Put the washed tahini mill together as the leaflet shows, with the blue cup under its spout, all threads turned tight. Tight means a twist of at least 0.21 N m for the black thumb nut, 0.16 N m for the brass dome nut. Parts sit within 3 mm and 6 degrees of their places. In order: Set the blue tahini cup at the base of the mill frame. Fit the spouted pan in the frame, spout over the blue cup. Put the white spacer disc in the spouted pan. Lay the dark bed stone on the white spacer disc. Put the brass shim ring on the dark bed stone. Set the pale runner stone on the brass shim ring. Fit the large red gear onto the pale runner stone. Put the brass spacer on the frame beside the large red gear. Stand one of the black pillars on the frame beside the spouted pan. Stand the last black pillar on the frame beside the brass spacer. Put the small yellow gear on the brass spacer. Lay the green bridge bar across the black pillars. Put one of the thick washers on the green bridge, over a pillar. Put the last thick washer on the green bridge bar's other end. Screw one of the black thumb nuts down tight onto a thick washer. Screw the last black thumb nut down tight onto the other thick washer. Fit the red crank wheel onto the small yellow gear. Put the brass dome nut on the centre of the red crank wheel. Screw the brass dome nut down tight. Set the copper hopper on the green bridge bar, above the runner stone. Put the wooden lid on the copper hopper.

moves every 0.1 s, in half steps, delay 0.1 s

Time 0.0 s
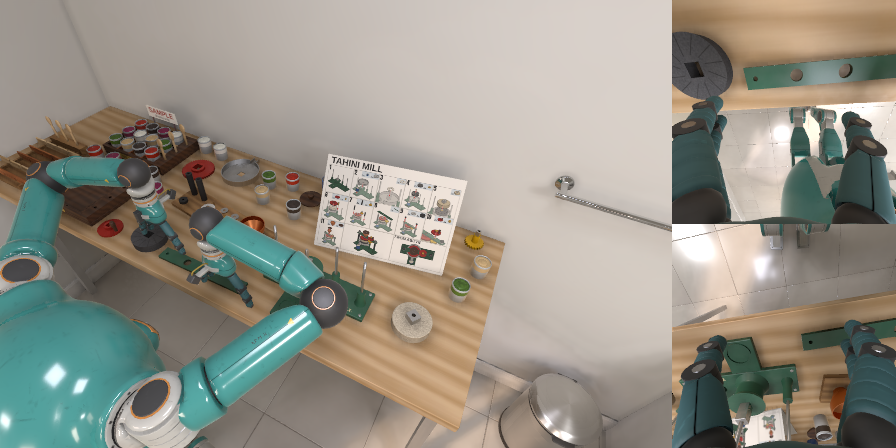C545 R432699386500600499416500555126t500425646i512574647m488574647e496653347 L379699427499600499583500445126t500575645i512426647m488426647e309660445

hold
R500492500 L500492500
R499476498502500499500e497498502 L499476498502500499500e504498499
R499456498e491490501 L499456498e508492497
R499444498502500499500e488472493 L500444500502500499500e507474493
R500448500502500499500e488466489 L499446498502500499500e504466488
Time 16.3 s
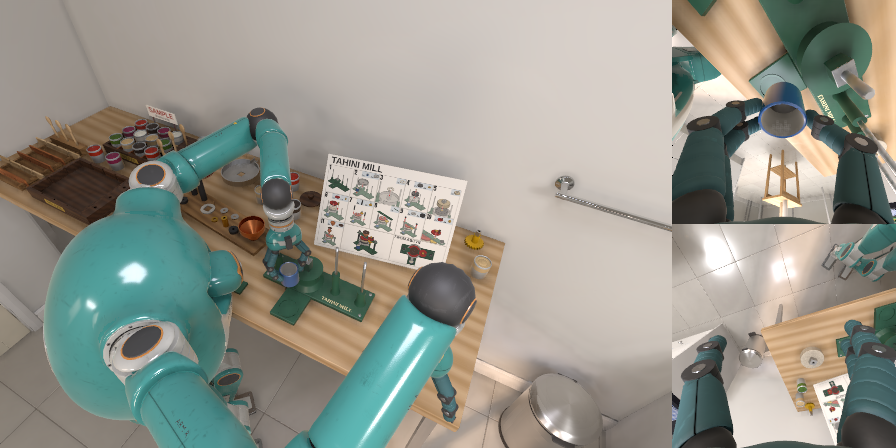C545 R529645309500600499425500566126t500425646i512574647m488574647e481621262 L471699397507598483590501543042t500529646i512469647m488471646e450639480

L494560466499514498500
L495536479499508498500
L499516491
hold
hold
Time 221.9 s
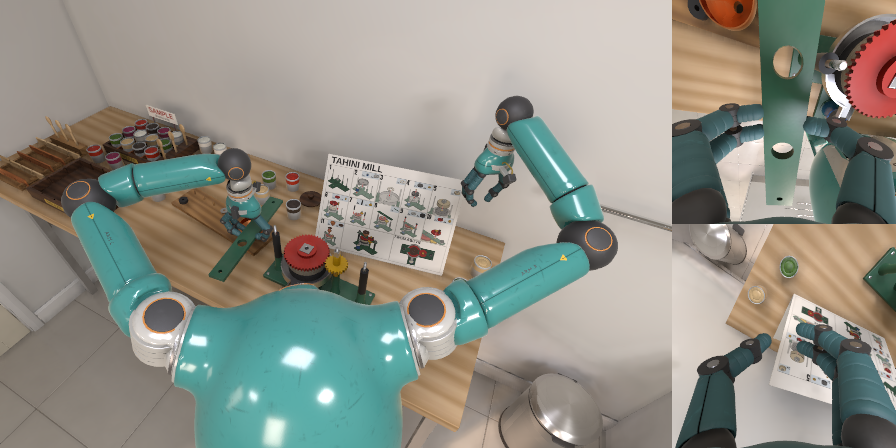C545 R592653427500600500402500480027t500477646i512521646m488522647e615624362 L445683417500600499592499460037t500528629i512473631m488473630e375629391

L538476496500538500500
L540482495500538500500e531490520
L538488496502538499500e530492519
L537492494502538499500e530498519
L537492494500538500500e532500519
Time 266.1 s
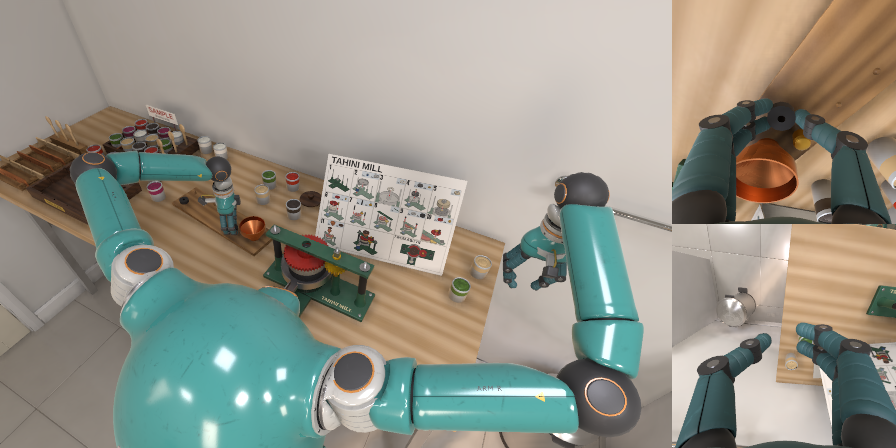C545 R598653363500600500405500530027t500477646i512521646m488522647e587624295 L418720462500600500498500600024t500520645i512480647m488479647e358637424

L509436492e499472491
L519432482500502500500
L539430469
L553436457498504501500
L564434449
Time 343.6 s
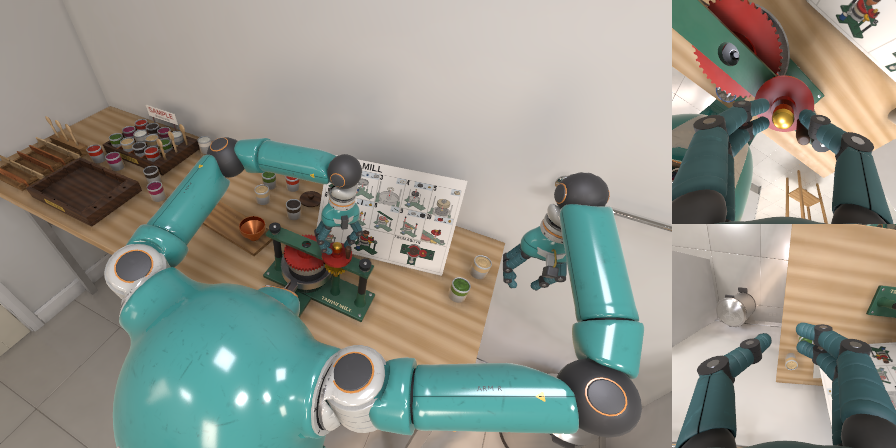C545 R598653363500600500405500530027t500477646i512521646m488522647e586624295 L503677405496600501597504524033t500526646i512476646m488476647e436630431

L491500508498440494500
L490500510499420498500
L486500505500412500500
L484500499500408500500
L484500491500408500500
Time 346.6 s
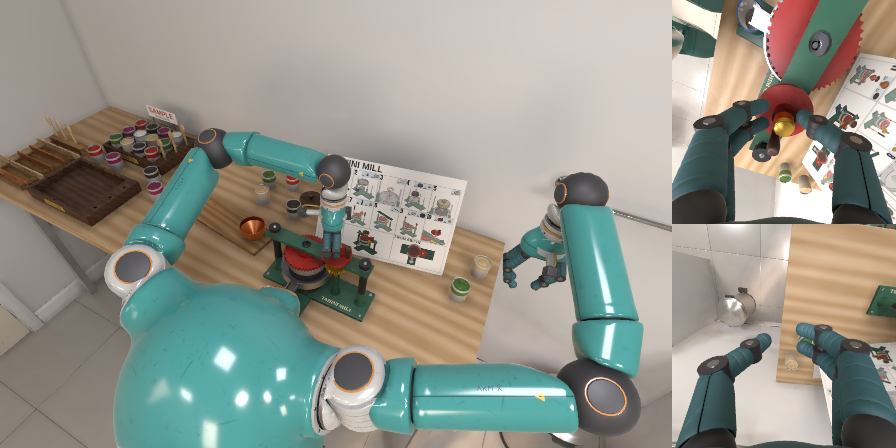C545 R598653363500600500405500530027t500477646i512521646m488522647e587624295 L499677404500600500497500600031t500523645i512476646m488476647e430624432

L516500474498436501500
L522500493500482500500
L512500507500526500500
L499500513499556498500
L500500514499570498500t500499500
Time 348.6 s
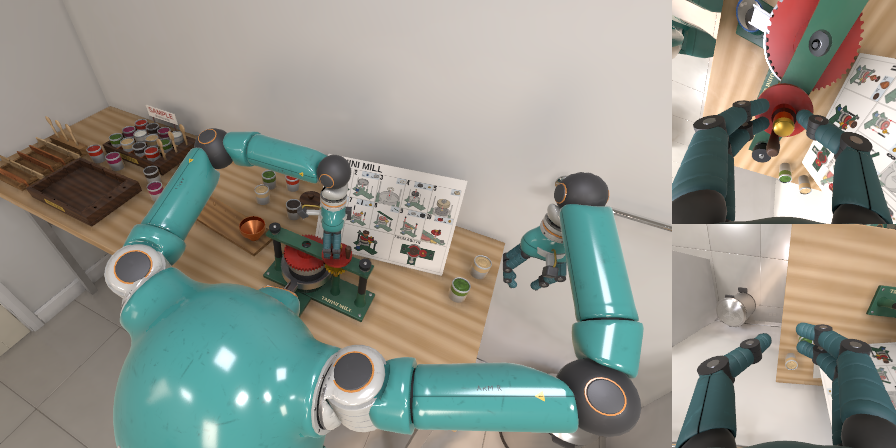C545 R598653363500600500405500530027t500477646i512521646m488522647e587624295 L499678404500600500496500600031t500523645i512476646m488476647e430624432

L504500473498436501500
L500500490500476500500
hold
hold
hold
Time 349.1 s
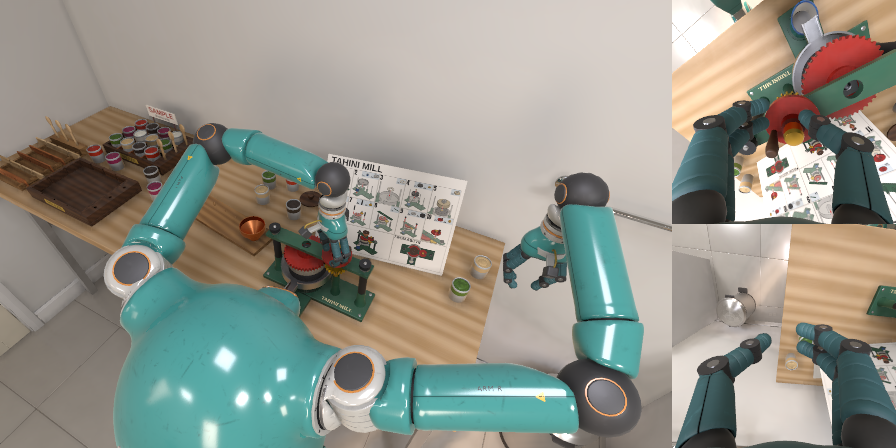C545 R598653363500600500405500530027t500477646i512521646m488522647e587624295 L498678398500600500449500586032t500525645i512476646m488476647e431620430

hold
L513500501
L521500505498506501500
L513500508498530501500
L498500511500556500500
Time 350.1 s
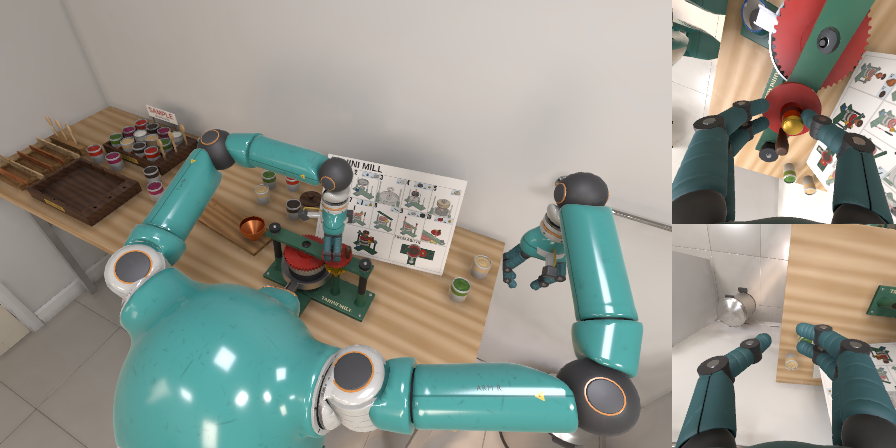C545 R598653363500600500405500530027t500477646i512521646m488522647e587624295 L500678402500600499515501599035t500528646i512476646m488476647e432625432

L504500495502574499500t500496499
L503500493502574499500t500495499
L502500492500566500500t500494499
L511500498498532501500t500493498
L516500506500490500500t500492498
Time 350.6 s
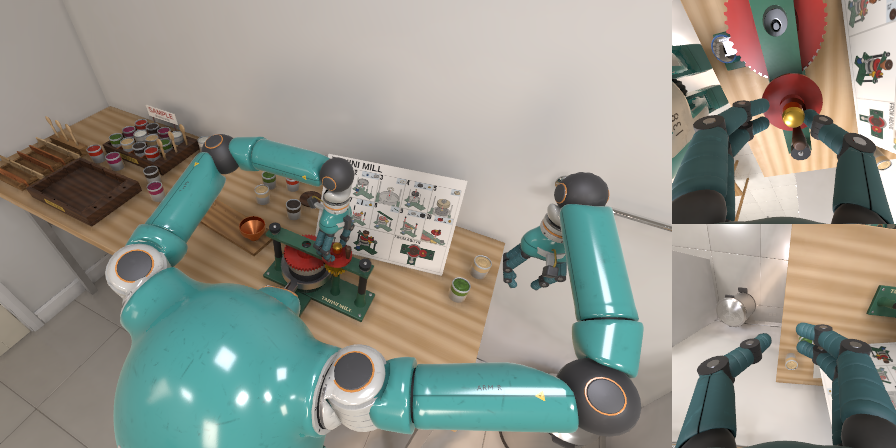C545 R598653363500600500405500530027t500477646i512521646m488522647e587624295 L501678402500600500569500572036t500529646i512476646m488476647e433628432

L506500515500442500500
L486500519500408500500
L474500508500394500500t500502501e470474501
L472500488499392498500t500504501
L484498470499390498500
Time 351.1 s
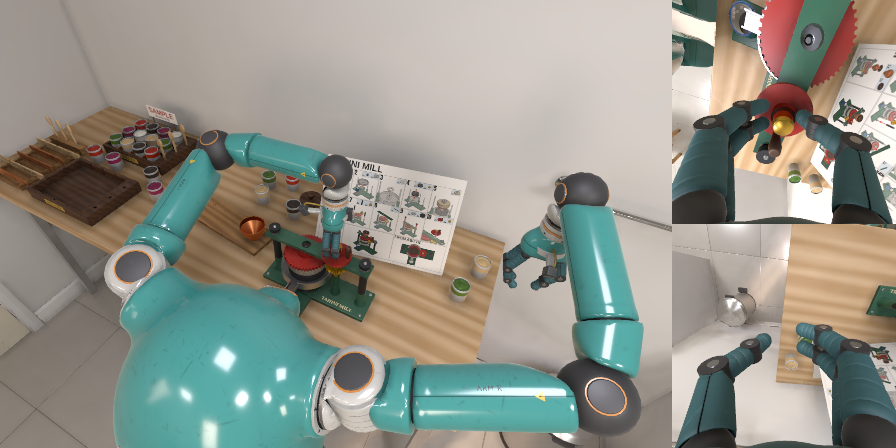C545 R598653363500600500405500530027t500477646i512521646m488522647e587624295 L499678405500600500507500600030t500523645i512476646m488476647e431625432

L500502461498396501500
L516500474498436501500
L523500494500482500500
L512500507500526500500
L499498513500556500500
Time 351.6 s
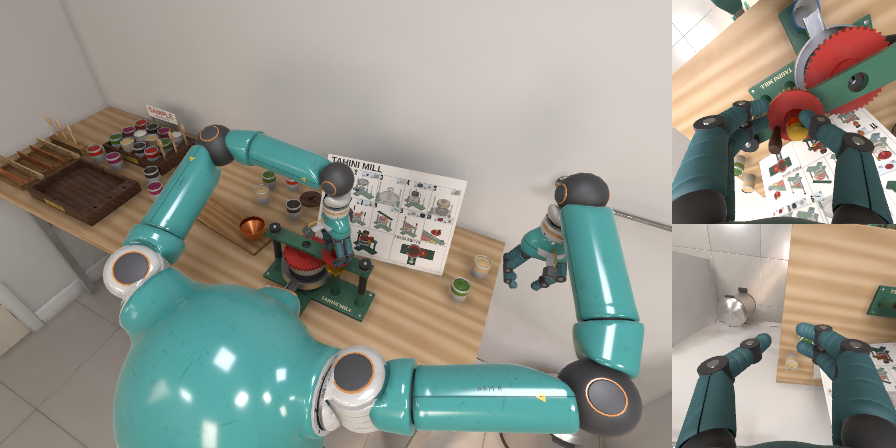C545 R598653363500600500405500530027t500477646i512521646m488522647e586624295 L501678399500600500453500588033t500526645i512476646m488476647e432620430

L497500514500570500500
L501500512500574500500t500498500
L504500509502574499500
L506500505499574498500
L506500501500574500500t500497499
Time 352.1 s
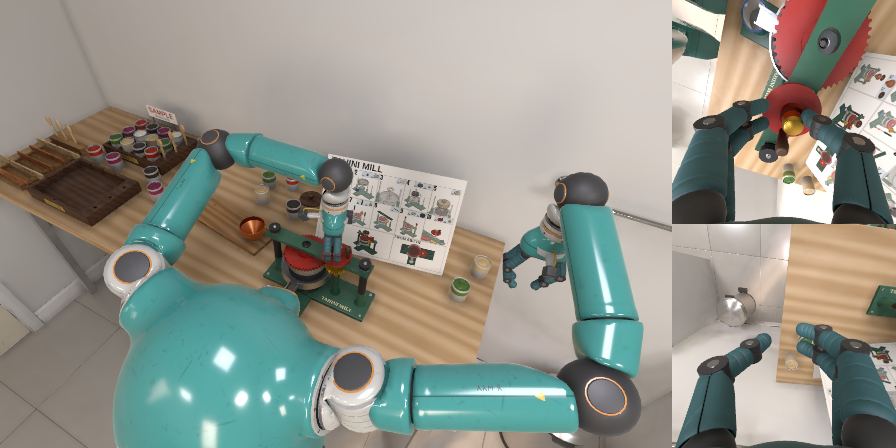C545 R598653363500600500405500530027t500477646i512521646m488522647e586624295 L500678402500600500514500599035t500528646i512476646m488476647e432624431

L505500497500574500500t500496499
L503500493500574500500t500495499
L502500492500568500500t500494499
L509500496500534500500t500493498
L516500506500490500500t500492498
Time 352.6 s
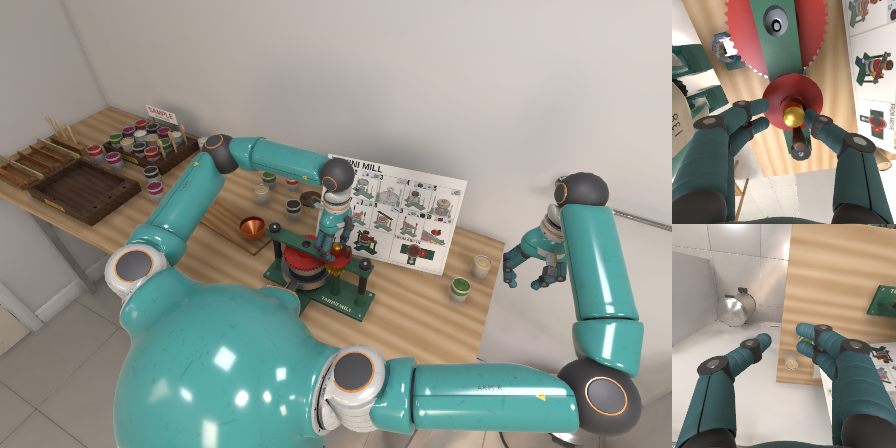C545 R598653363500600500405500530027t500477646i512521646m488522647e586624295 L501678402500600500569500572036t500529646i512476646m488476647e433628432

L504500517500444500500t500493498
L487500521499408498500
L474500508499394498500t500501500
L473500489500392500500t500503501
L484498470500390500500t500504501
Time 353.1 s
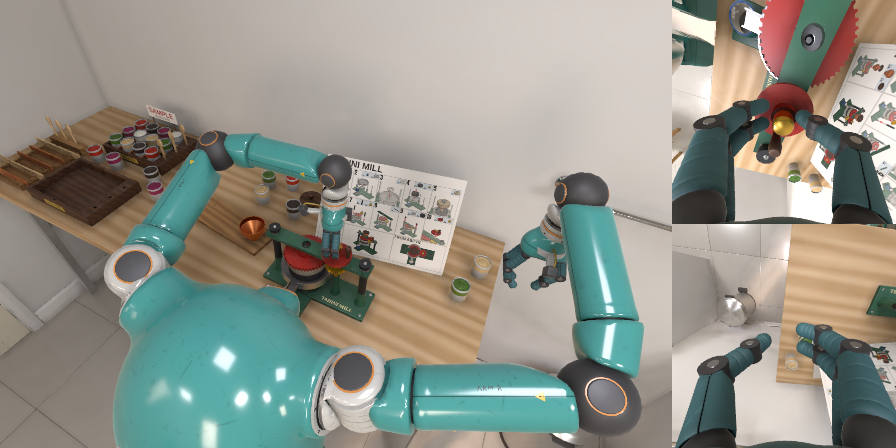C545 R598653363500600500405500530027t500477646i512521646m488522647e586624295 L499678404500600500507500600029t500522644i512476646m488476647e430626432

L500500461498398501500
L516500474498436501500
L523500494500482500500
L512500507500526500500
L498500511500556500500
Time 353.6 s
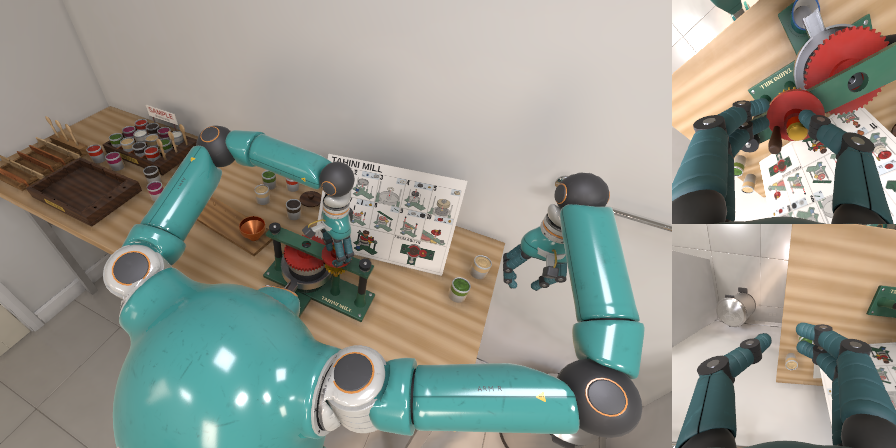C545 R598653363500600500405500530027t500477646i512521646m488522647e586624295 L501678399499600500453500588033t500526645i512476646m488476647e433621430

L497500514499570498500
L502500513500574500500t500499500
L504500509502574499500
L506500505502574499500t500498500
L506500501500574500500
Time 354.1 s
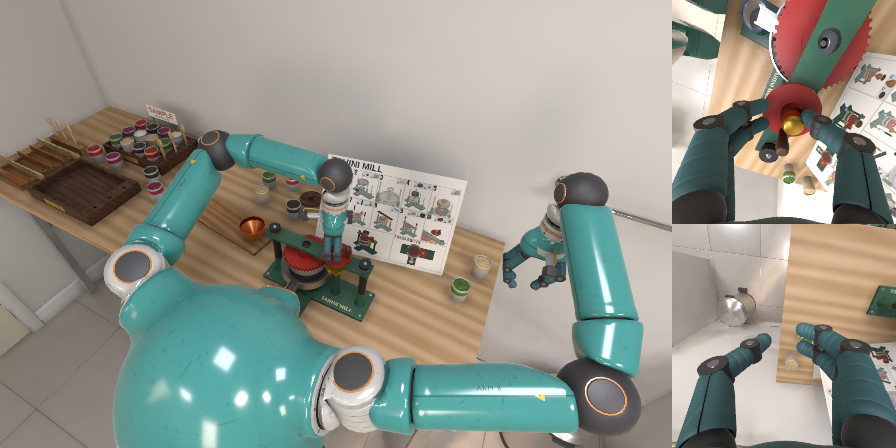C545 R598653363500600500405500530027t500477646i512521646m488522647e586624295 L500678402500600500515500599035t500528646i512476646m488476647e432625432

L505500497500574500500
L502500492500574500500t500495499
L502500492500568500500
L511500498500534500500t500493498
L517502508500490500500t500492498
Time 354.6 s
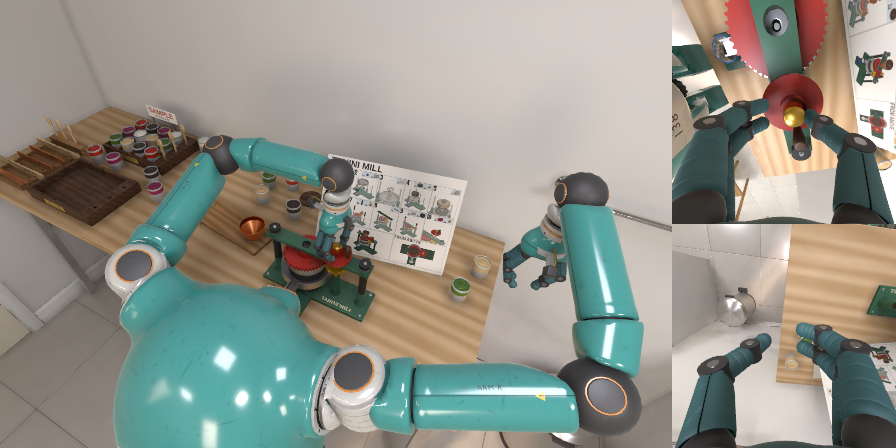C545 R598653363500600500405500530027t500477646i512521646m488522647e586624295 L501678402500600500569500572036t500529646i512476646m488476647e433629432

L504500517500442500500t500493498
L487500521497408499500t500497500e476480504
L474500508499394498500t500502501
L470500489500392500500
L484498470500392500500
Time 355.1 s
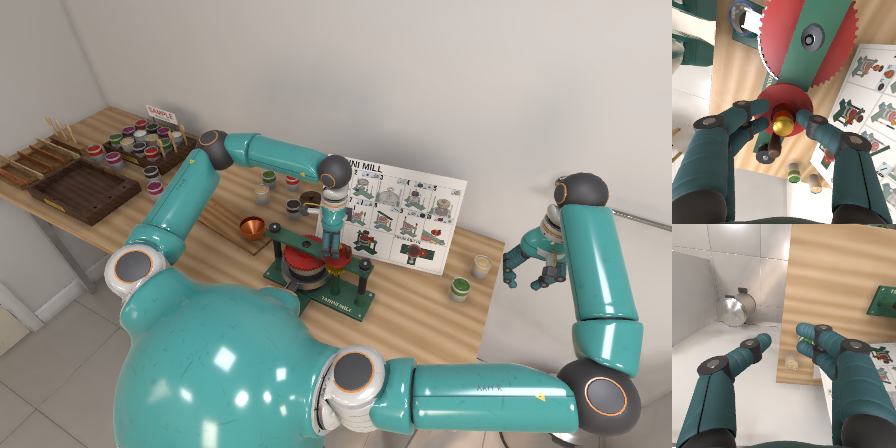C545 R598653363500600500405500530027t500477646i512521646m488522647e587624295 L499678405500600500507500600030t500523645i512476646m488476647e430625432

L500500461498396501500t500502500
L504500473498436501500
L502500492500478500500
hold
hold
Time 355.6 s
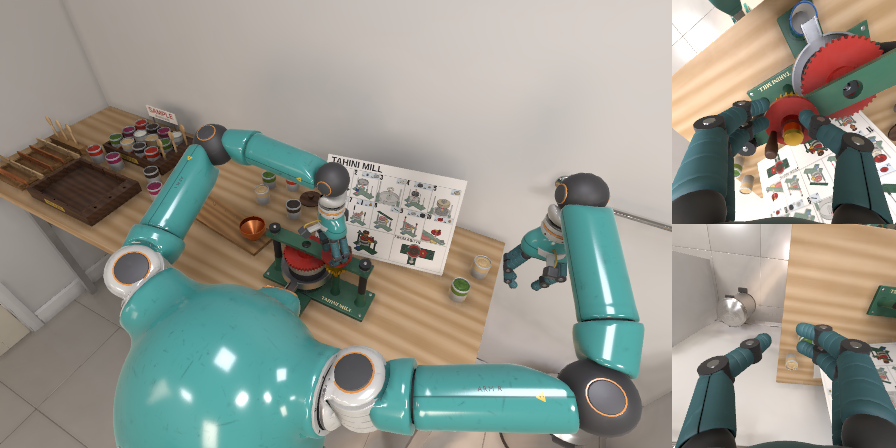C545 R598653363500600500405500530027t500477646i512521646m488522647e587624295 L498678399500600500450500586033t500526645i512476646m488476647e431620430

hold
hold
L513500501
L523500501500504500500
L513500505500528500500
L500500510500556500500
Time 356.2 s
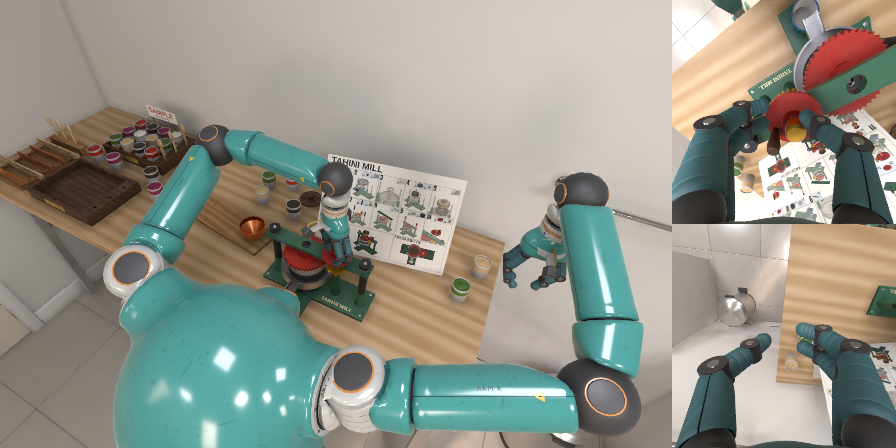C545 R598653363500600500405500530027t500477646i512521646m488522647e587624295 L501678399500600500451500587033t500526645i512476646m488476647e433621430

L497500514499570498500
L502500513499572498500t500498500
L504500509502572499500
L505500504502574499500t500497499
L504500499500574500500t500496499
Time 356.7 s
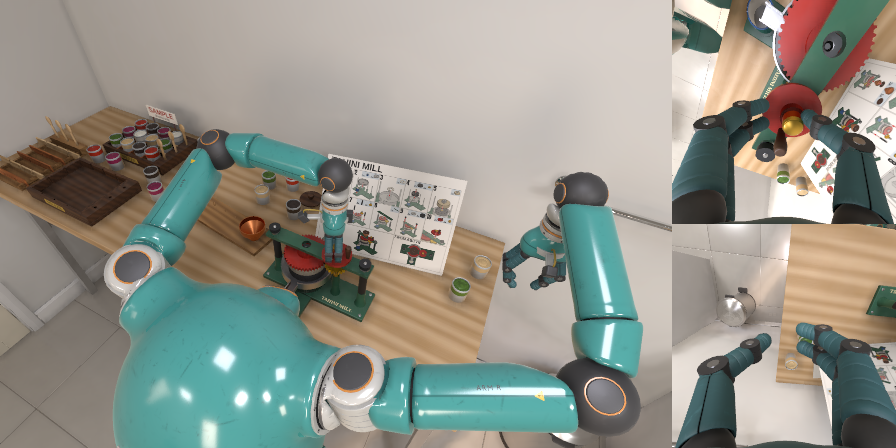C545 R598653363500600500405500530027t500477646i512521646m488522647e587624295 L500678402500600500508500600035t500528646i512476646m488476647e432625432

L505500497500574500500
L502500492500574500500t500495499
L500500490500566500500t500494499
L511500495500536500500t500493499
L520502501500500500500t500492498
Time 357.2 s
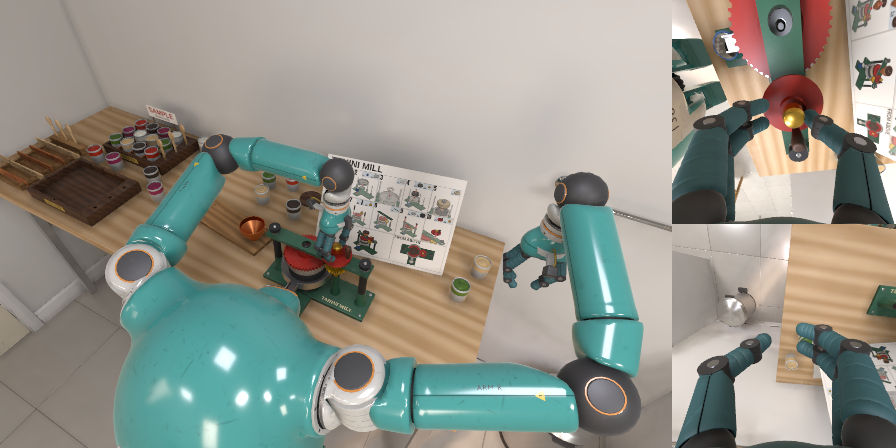C545 R598653363500600500405500530027t500477646i512521646m488522647e587624295 L501678402500600500567500574037t500530646i512476646m488476647e433629432

L514502510500456500500t500493498
L502500518500422500500
L492498517500408500500t500502500
L487500509500414500500t500504501
L491500501499446498500
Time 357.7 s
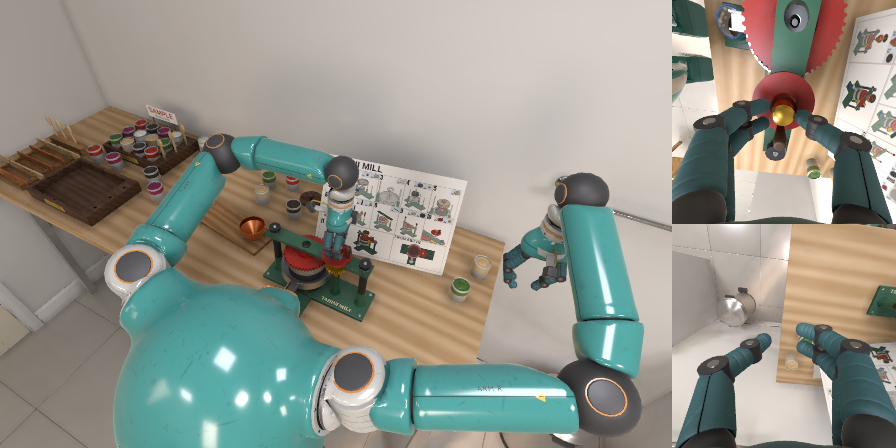C545 R598653363500600500405500530027t500477646i512521646m488522647e587624295 L503678405500600500528500596029t500522644i512476646m488476647e434627432

L497500499
hold
hold
hold
Lt500496500i500504500m500505500
hold
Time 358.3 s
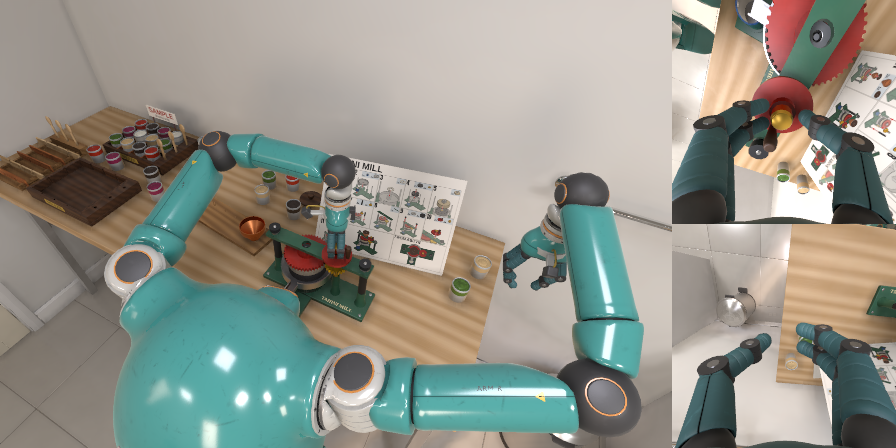C545 R598653363500600500405500530027t500477646i512521646m488522647e587624295 L502678405500600499505501600032t500525645i512476646m488476647e432626432

L502500499t500496500m500505500
Lt500496500i500504500m500505500
Lt500496500i500504500m500505500
Lt500496500i500504500m500505500
Lt500496501i500504501m500500499
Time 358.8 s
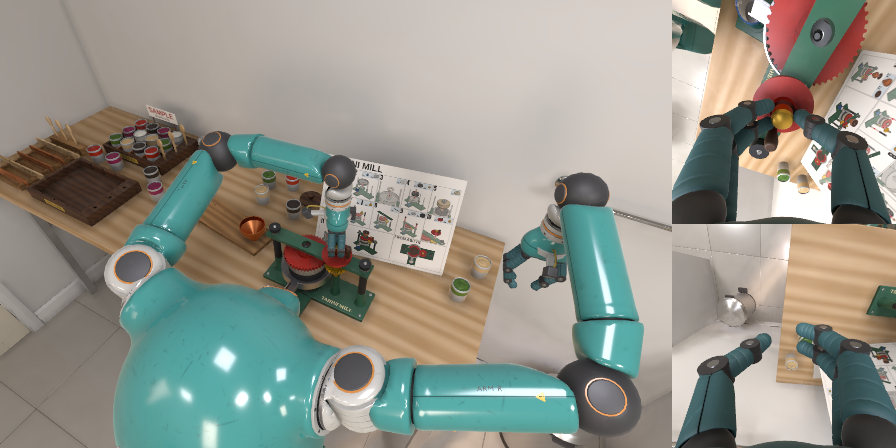C545 R598653363500600500405500530027t500477646i512521646m488522647e587624295 L502678405500600499505501600020t500519645i512482646m488482647e432626432

Lt500501500i500504500m500499499
Li500505500
Lt500494498i500503499m500505499
Lt500484494i500510496m500512497
Lt500483494i500510496
Lt500483493i500512495m500513496
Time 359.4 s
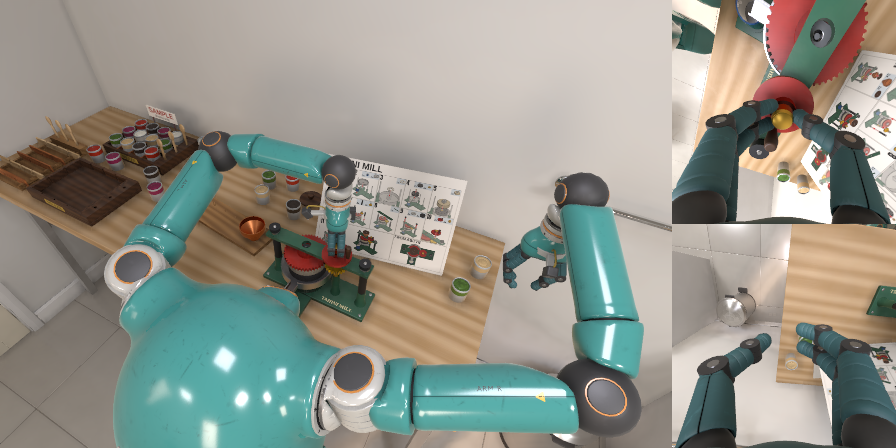C545 R598653363500600500405500530027t500477646i512521646m488522647e587624295 L502678405500600499505501600016t500517645i512486646m488483646e432626432

L502498499501500502500t500482492i500513494m500514494
Lt500482492i500514494m500515494
L502498499500502500500t500481492
Lt500480491i500515494m500516494
Lt500477489i500516493m500518493
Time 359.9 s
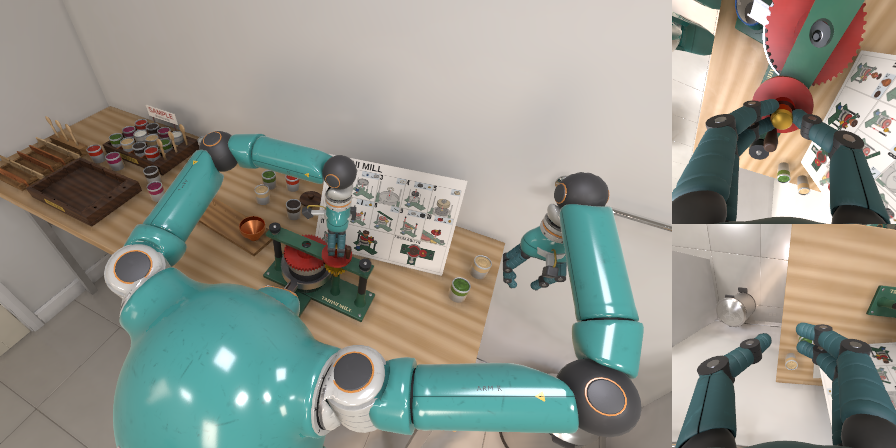C545 R598653363500600500405500530027t500477646i512521646m488522647e587624295 L502678405500600500506500600014t500516645i512486646m488483646e433626432

L502498499500502500500t500476488i500518492m500520492
hold
L502498499500514500500
L503498501500534500500
L503498501500550500500
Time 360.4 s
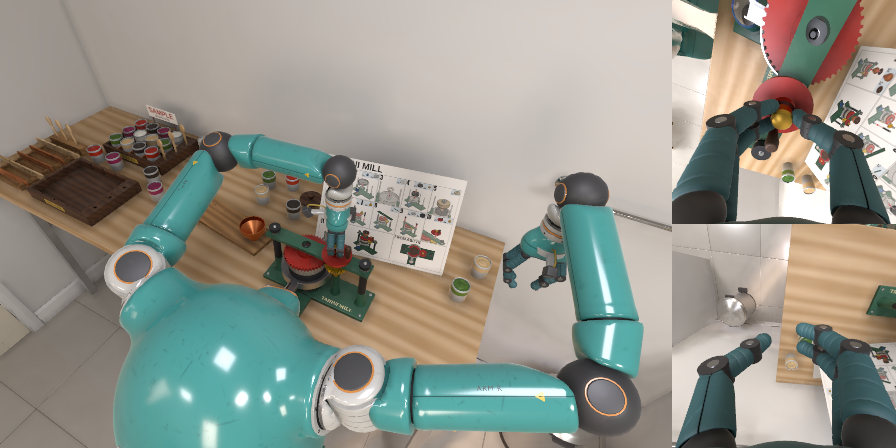C545 R598653363500600500405500530027t500477646i512521646m488522647e587624295 L502678405500600500514500599014t500516645i512487646m488483646e433626432

L502498499502556499500
L502498499502558499500
L502498499500558500500
L502498499500546500500
L502498499500522500500
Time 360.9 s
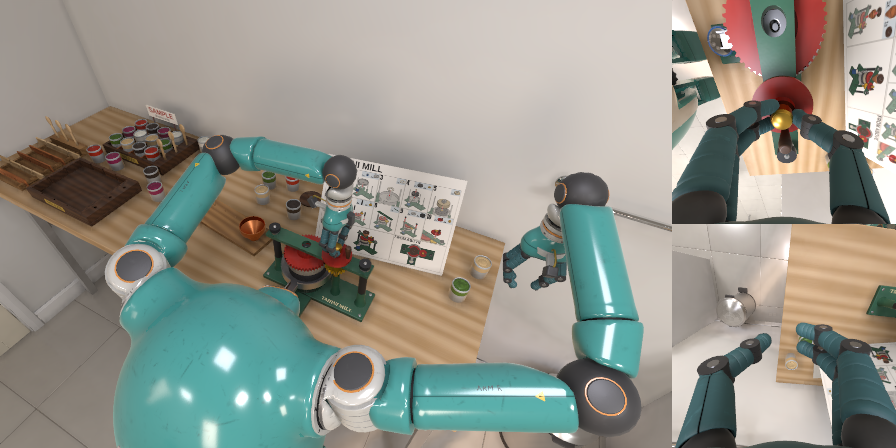C545 R598653363500600500405500530027t500477646i512521646m488522647e587624295 L502678405500600500561500579014t500516645i512487646m488483646e433629432

hold
hold
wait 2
L499498498500518500500
L499498498500536500500
L501498497501542502500
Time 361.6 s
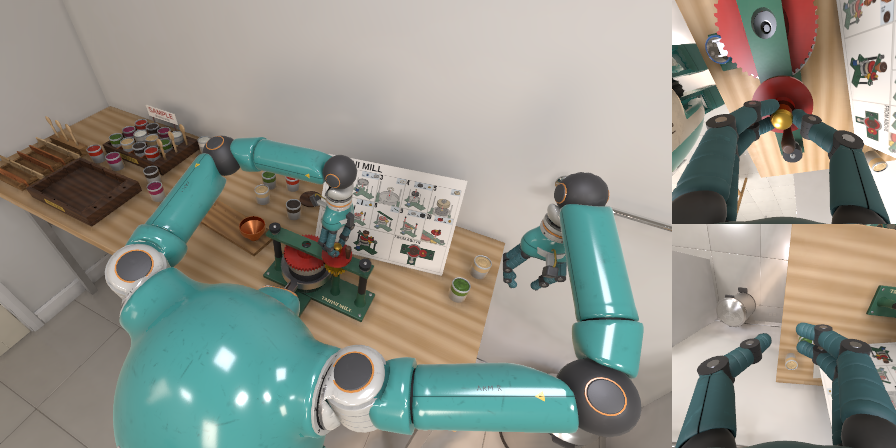C545 R598653363500600500405500530027t500477646i512521646m488522647e587624295 L502678405500600500569500572014t500516645i512487646m488484646e433629432

L499498498501538502500
L499498498500524500500
Li500516493
hold
hold
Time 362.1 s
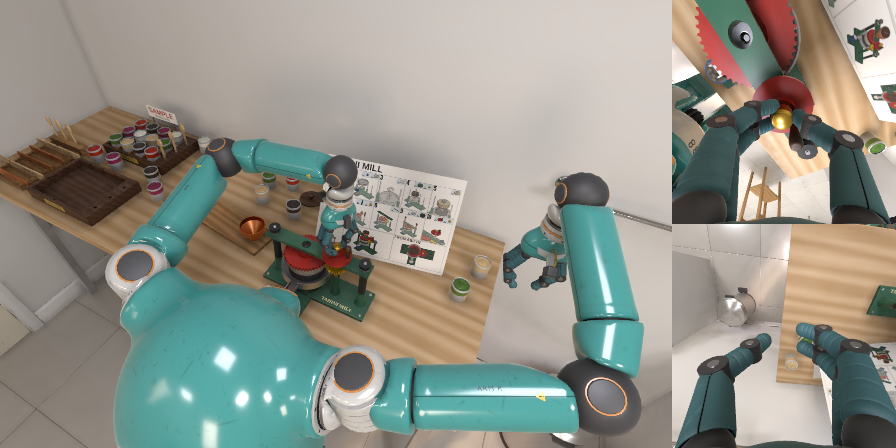C545 R598653363500600500405500530027t500477646i512521646m488522647e587624295 L503678405500600500586500552014t500516645i512487646m488484646e434631432

hold
L499498498500516500500
L499498498500534500500
L499498498500542500500
L499498498500540500500
L499498498500524500500
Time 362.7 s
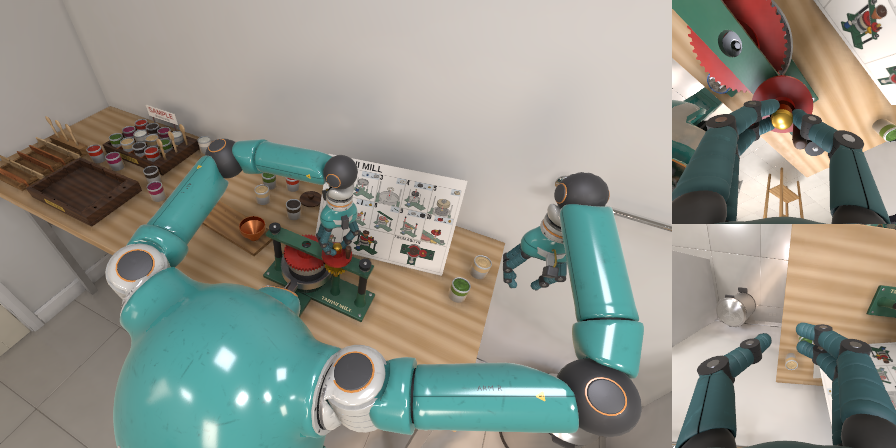C545 R598653363500600500405500530027t500477646i512521646m488522647e587624295 L503678405500600499594500533014t500516645i512487646m488484646e434632433

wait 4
Lt500487495i500508497m500511496
Lt500501500i500501500m500501500
Lt500502500i500499500m500499500
Lt500502500i500497500m500497500
Lt500502500i500496500m500496500
Lt500506500i500491500m500492500
Lt500507499i500491500m500495500
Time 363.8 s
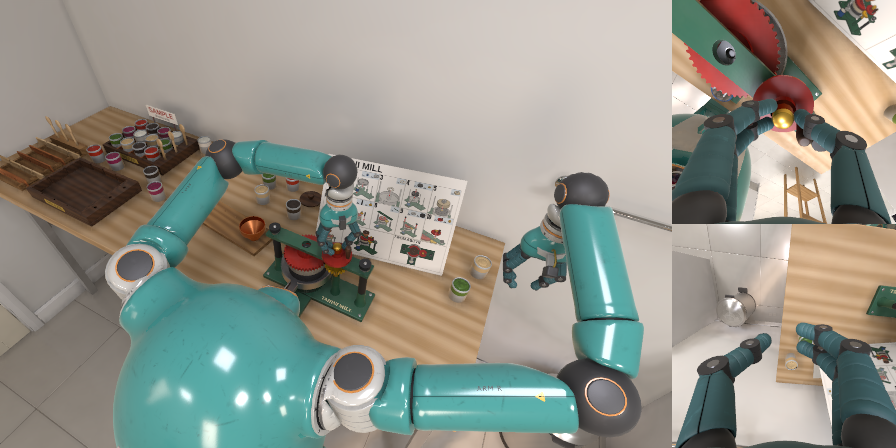C545 R598653363500600500405500530027t500477646i512521646m488522647e586624295 L503678405500600499597500523021t500520646i512484646m488481646e434632433

Lt500505500i500494500
Li500497500
hold
L499500503500492500500
L499502503500478500500
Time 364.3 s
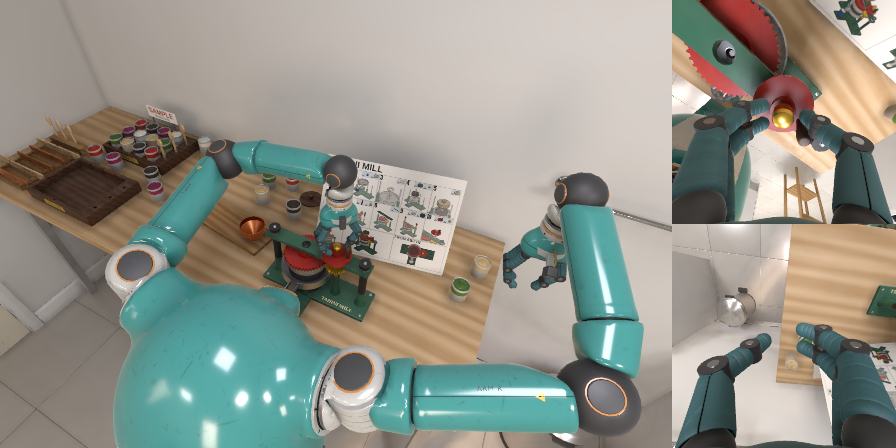C545 R598653363500600500405500530027t500477646i512521646m488522647e587624295 L503678405500600499597500524033t500526646i512476646m488476646e434632433

L497502507500456500500
L494502509500430500500
L489500505500414500500
L484500501500410500500
L482500495500408500500
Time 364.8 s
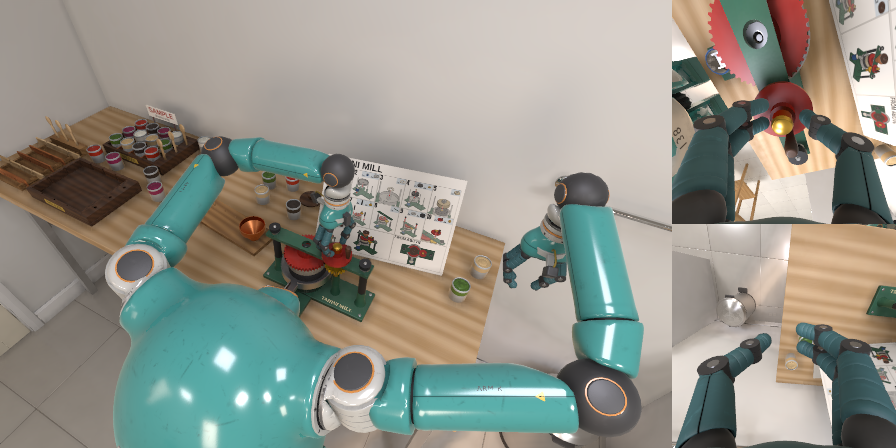C545 R598653363500600500405500530027t500477646i512521646m488522647e587624295 L501678406500600500568500573033t500526646i512476646m488476646e432630433

L484500487500406500500
L488498482500408500500
L493500478500408500500e497474492
L502500474499408498500e505472489
L510500472497408499500e513474487
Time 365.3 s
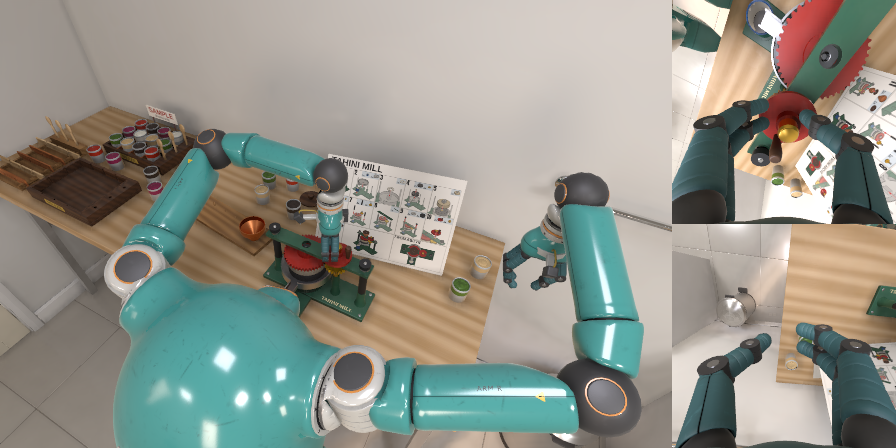C545 R598653363500600500405500530027t500477646i512521646m488522647e586624295 L497678402500600501489499599033t500526646i512476646m488476646e429625432

L511500478498428501500
L506498491500464500500
hold
hold
L500500500
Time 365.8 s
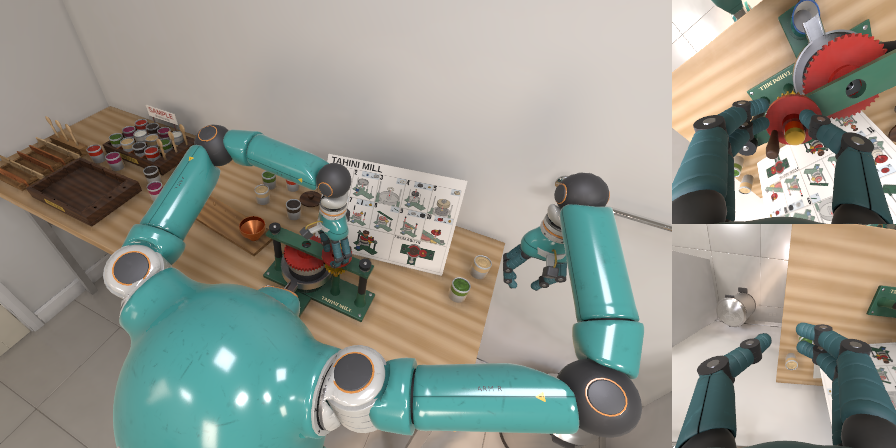C545 R598653363500600500405500530027t500477646i512521646m488522647e587624295 L499678398500600500449500586033t500526646i512476646m488476646e431621430

L507500500
L520500501
L519500504500516500500
L506500508500546500500
L500500514501566497500t500497499
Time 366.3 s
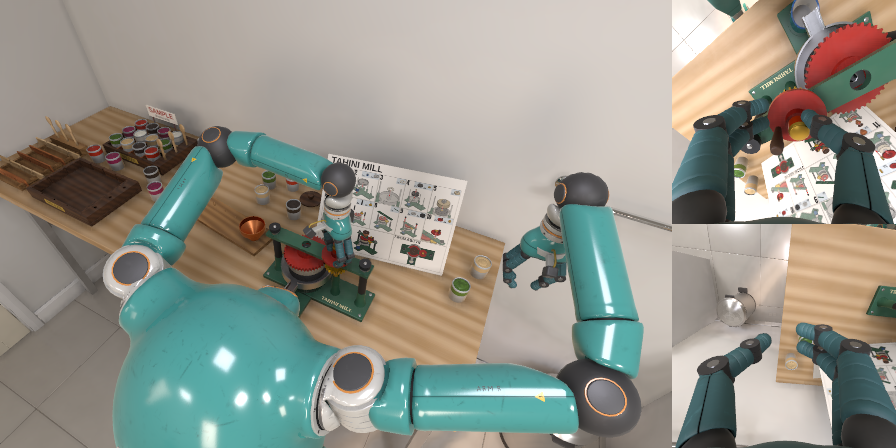C545 R598653363500600500405500530027t500477646i512521646m488522647e586624295 L501678399499600500457500590036t500529646i512476646m488476646e434621430

L503500515501572497500t500496499
L506500508502574499500t500495499
L505498504500574500500
L506498501500574500500t500494498
L505500497500574500500t500493498
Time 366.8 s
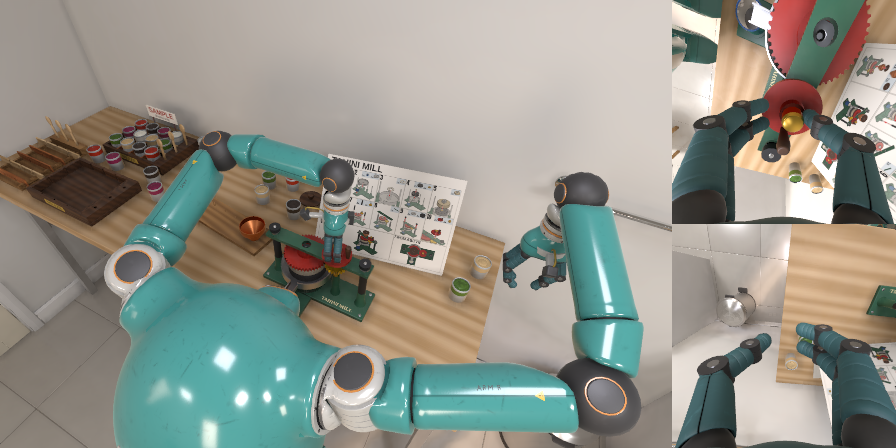C545 R598653363500600500405500530027t500477646i512521646m488522647e587624295 L501678402500600500521500598036t500529646i512476646m488476646e433626432

L503500493500574500500t500493498
L499500491500574500500
L504500492500554500500t500492498
L516500499500518500500
L517500508500476500500
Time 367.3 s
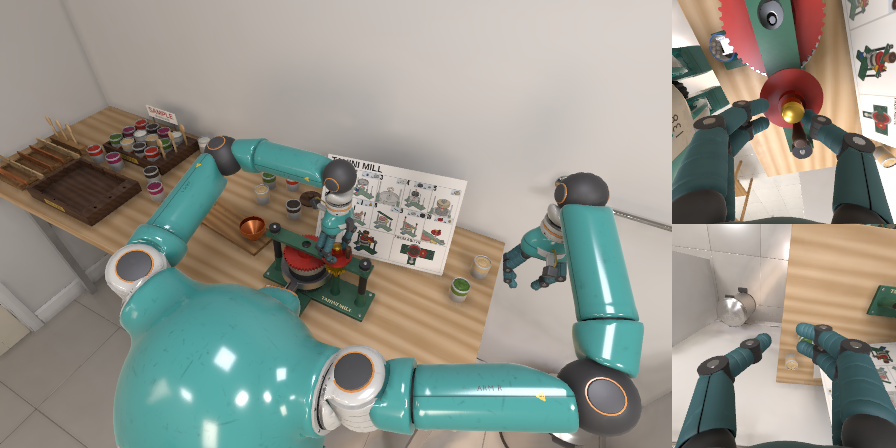C545 R598653363500600500405500530027t500477646i512521646m488522647e587624295 L503678401500600499570500571032t500525645i512476646m488476646e434629432

L508500516500438500500
L497500517500414500500t500503501
L489500512500406500500t500505501
L489500505500428500500
L494500502500466500500t500503501
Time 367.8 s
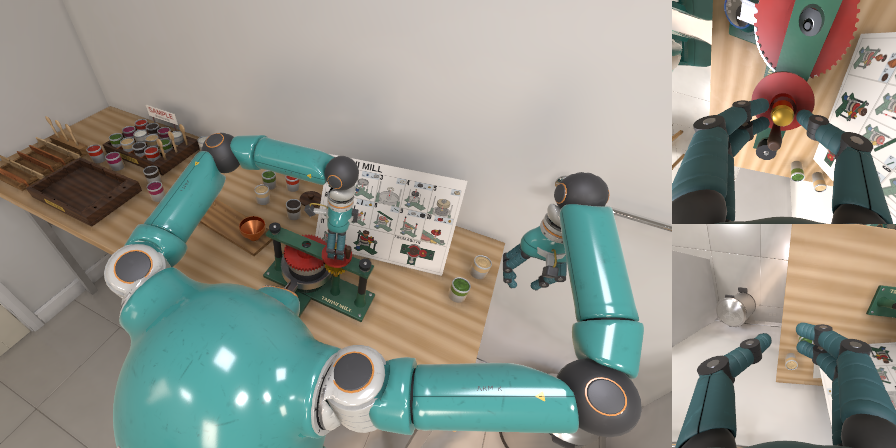C545 R598653363500600500405500530027t500477646i512521646m488522647e586624295 L503678405500600500513500599031t500524645i512476646m488476646e434627431

hold
hold
L500500500500500500500
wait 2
L500498500t500495500i500505500m500505500
L498498501
L498498501t500495500
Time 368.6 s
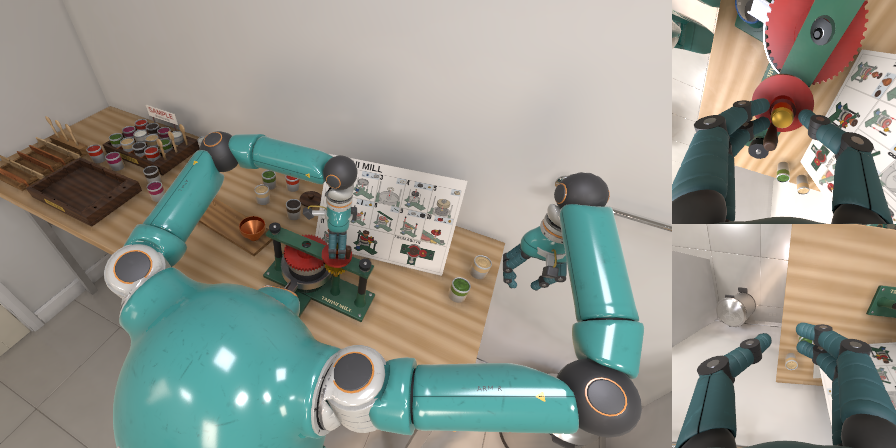C545 R598653363500600500405500530027t500477646i512521646m488522647e586624295 L503678405500600500505500600029t500524646i512477646m488478646e433626431

L498498501t500495500i500505500m500505500
L498498501500502500500t500495500i500505500m500505500
Lt500495500m500505500
Lt500495500i500501500m500499500
L500502500500502500500t500496498i500504498m500504498
Lt500487494i500511496m500512495
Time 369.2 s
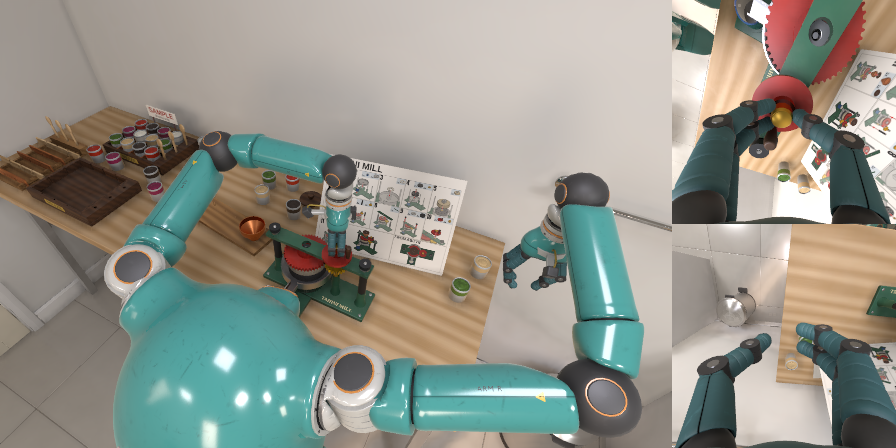C545 R598653363500600500405500530027t500477646i512521646m488522647e586624295 L502678405500600500506500600018t500517646i512483647m488482647e432626432

L500500500500504500500t500479489i500518493m500520492
L500500500500522500500t500482492i500515495m500516495
L500500500500544500500t500484493i500513495m500514495
L500498500500554500500
L500498500500558500500t500482492i500513495m500516494
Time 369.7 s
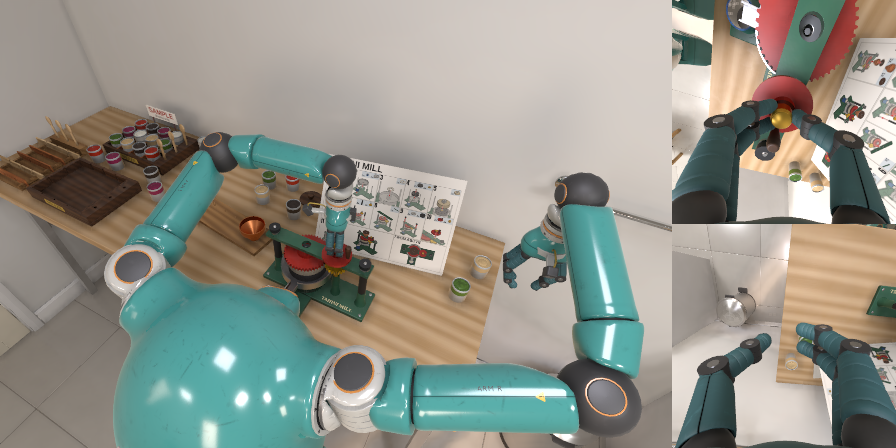C545 R598653363500600500405500530027t500477646i512521646m488522647e586624295 L502678405500600500523500597014t500516645i512485646m488484646e433627432

L500500500502560499500t500479490i500515494m500517493
L500500500503556501500t500477488i500517493m500519492
L500500500501534502500
L500500500500512500500
hold
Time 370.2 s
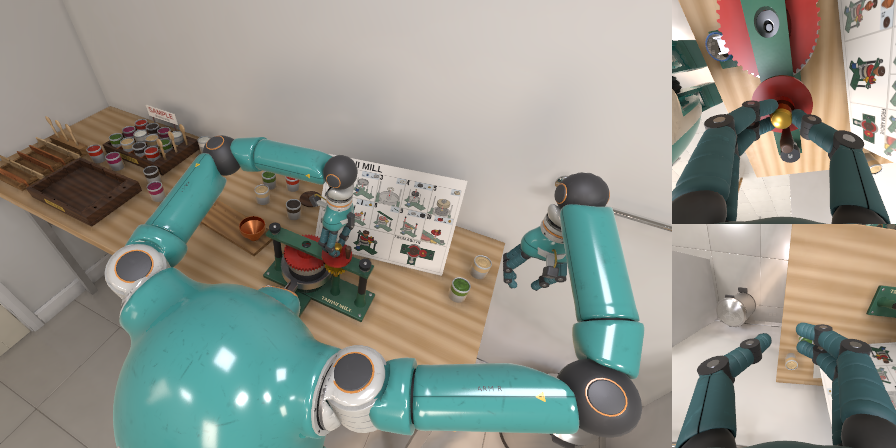C545 R598653363500600500405500530027t500477646i512521646m488522647e587624295 L503678405500600500564500577014t500515645i512485646m488484646e434629432

hold
hold
L499498498500520500500
L499498498500538500500
L497500499500544500500
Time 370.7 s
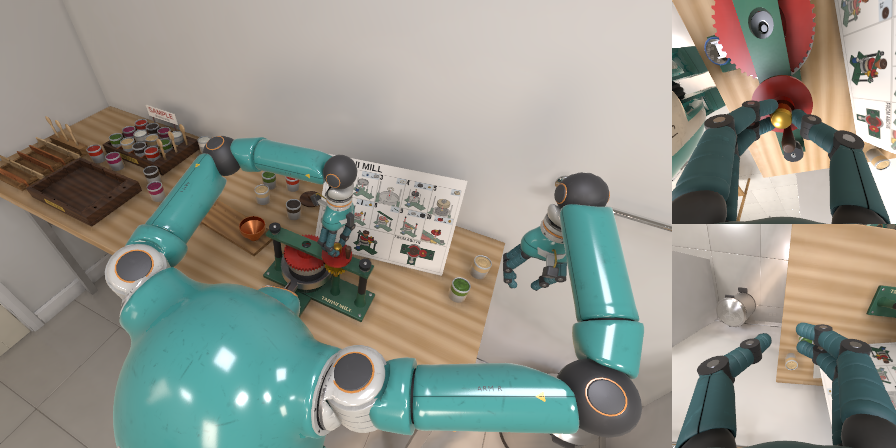C545 R598653363500600500405500530027t500477646i512521646m488522647e586624295 L503678405500600500571500570014t500515645i512485646m488484646e433629432

L497500499501540502500
L497500502501526502500
hold
Li500519492m500515493
hold
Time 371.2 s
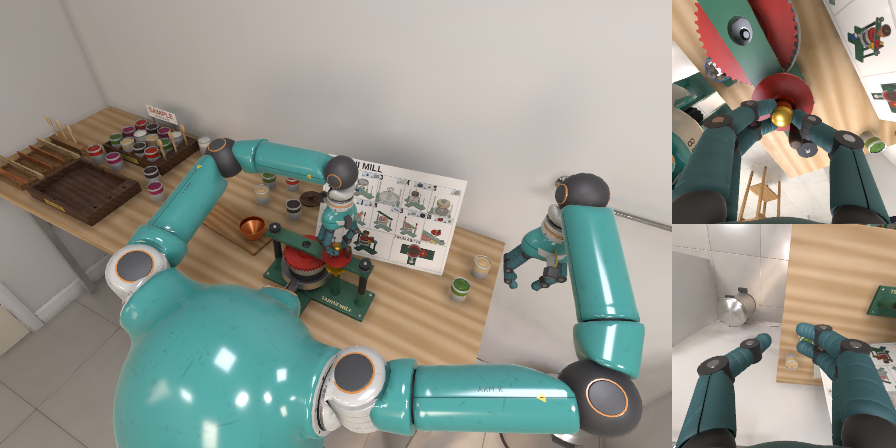C545 R598653363500600500405500530027t500477646i512521646m488522647e587624295 L503678404500600499585500552013t500515645i512484646m488486646e434631432

hold
L496498505502518499500
L496498505502536499500
L496500505501542502500
L496500505501540502500
L496500508500526500500i500521491m500514494
